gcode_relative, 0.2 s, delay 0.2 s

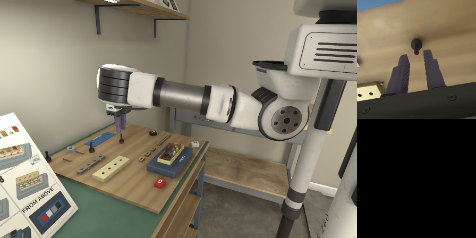R 811 -169 84, 0 0 -100, 2 -100 0, 22. Base. Camera 276 495 450, 35 -87 -36, -92 -39 5

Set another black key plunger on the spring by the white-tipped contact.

G91 G1 X0.0 Y-0.1 Z-2.1
